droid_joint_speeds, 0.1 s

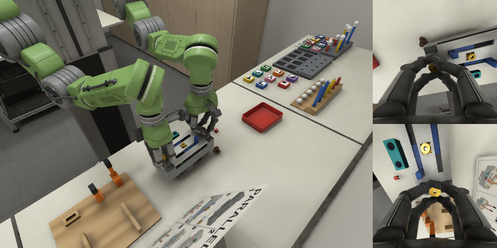R joints -21 17 15 82 118 151 148, 517 -34 99, 0 0 -100, 99 -17 0, 0, tips 19 -7 148, 18 1 143, -18 6 148, -18 0 144. L joints -9 -8 64 49 132 132 -145, 516 127 100, 0 0 -100, -27 -96 0, 0, tips 19 -2 142, 18 -8 149, -18 -1 144, -18 7 148. Torso joints 758. Base. Camera 857 -203 582, -56 45 -69, 66 75 -6

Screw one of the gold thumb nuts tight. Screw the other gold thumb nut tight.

[0.00, -0.16, 0.30, -0.01, -0.08, 0.11, -1.04, 1.00, 0.000, -0.132, 0.071, 0.000, 0.161, 0.091, 0.000, 0.177, 0.102, 0.000, -0.170, 0.089, 0.01, 0.05, -0.02, 0.09, -0.14, 0.20, 0.73, 1.00, 0.003, 0.131, 0.060, 0.000, -0.191, 0.111, 0.000, -0.169, 0.090, 0.000, 0.183, 0.111, 0.000, 0.000, 0.000, 0.00]
